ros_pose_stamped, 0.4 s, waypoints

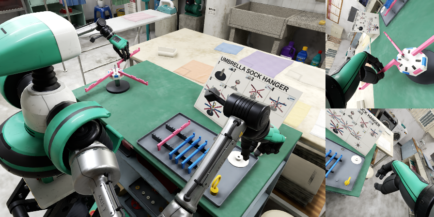R 333 -527 1132, 0 0 -100, 99 -17 0, 17, tips 15 31 125, 24 63 126, 6 63 126, -10 40 66, -21 39 60. L 602 391 1012, 30 1 -95, -18 98 -5, 3, tips 15 -38 124, 23 -56 125, 6 -56 125, -10 -43 56, -22 -42 51. Base. Camera -106 -646 1578, 56 57 -61, 71 -70 0
right_pose: {position: {x: 0.3330, y: -0.5269, z: 1.1324}, orientation: {x: -0.764, y: -0.645, z: 0.000, w: 0.000}}
right_gripper: {position: 0.0175}
right_thumb: {thumb_x: 0.0150, thumb_y: 0.0308, thumb_z: 0.1246}
right_index: {index_x: 0.0238, index_y: 0.0630, index_z: 0.1256}
right_middle: {middle_x: 0.0063, middle_y: 0.0635, middle_z: 0.1256}
right_ring: {ring_x: -0.0098, ring_y: 0.0403, ring_z: 0.0661}
right_little: {little_x: -0.0210, little_y: 0.0386, little_z: 0.0599}
left_pose: {position: {x: 0.6015, y: 0.3913, z: 1.0118}, orientation: {x: -0.095, y: 0.984, z: -0.011, w: 0.150}}
left_gripper: {position: 0.0032}
left_thumb: {thumb_x: 0.0147, thumb_y: -0.0379, thumb_z: 0.1240}
left_index: {index_x: 0.0232, index_y: -0.0559, index_z: 0.1251}
left_middle: {middle_x: 0.0057, middle_y: -0.0562, middle_z: 0.1250}
left_ring: {ring_x: -0.0100, ring_y: -0.0432, ring_z: 0.0557}
left_little: {little_x: -0.0221, little_y: -0.0416, little_z: 0.0507}
base: {forward: 0.0000, left: 0.0000, turn_left: 0.000}

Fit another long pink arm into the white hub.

right_pose: {position: {x: 0.3329, y: -0.5271, z: 1.1322}, orientation: {x: -0.764, y: -0.645, z: 0.000, w: 0.000}}
right_gripper: {position: 0.0176}
right_thumb: {thumb_x: 0.0151, thumb_y: 0.0306, thumb_z: 0.1247}
right_ring: {ring_x: -0.0099, ring_y: 0.0403, ring_z: 0.0661}
right_little: {little_x: -0.0208, little_y: 0.0386, little_z: 0.0600}
left_pose: {position: {x: 0.6020, y: 0.3931, z: 1.0089}, orientation: {x: -0.095, y: 0.984, z: -0.011, w: 0.150}}
left_gripper: {position: 0.0000}
left_thumb: {thumb_x: 0.0166, thumb_y: -0.0523, thumb_z: 0.1186}
left_index: {index_x: 0.0220, index_y: -0.0493, index_z: 0.1226}
left_middle: {middle_x: 0.0054, middle_y: -0.0494, middle_z: 0.1219}
left_ring: {ring_x: -0.0103, ring_y: -0.0426, ring_z: 0.0560}
left_little: {little_x: -0.0216, little_y: -0.0417, little_z: 0.0510}
base: {forward: 0.0000, left: -0.0001, turn_left: 0.000}
